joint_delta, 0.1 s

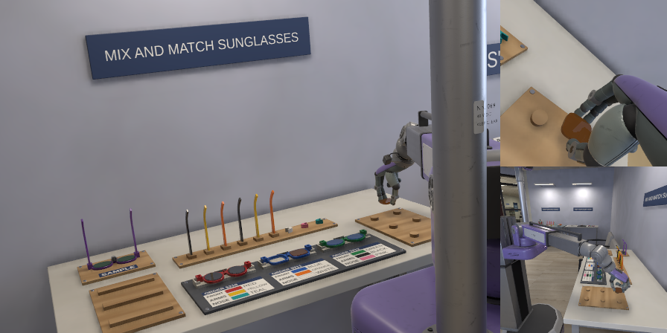R joints 31 86 232 23 -55 -40, 770 -349 55, 0 0 -100, 100 2 0, 29, tips 15 24 122, 24 68 123, 7 68 123, -8 29 71, -16 30 62. Torso joints 699. Base. Camera -443 560 534, 91 -36 -22, -39 -92 -10

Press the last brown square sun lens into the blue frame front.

R468503462482509537485t502516496i499492498m500493498r500499496l501500499 B500500500
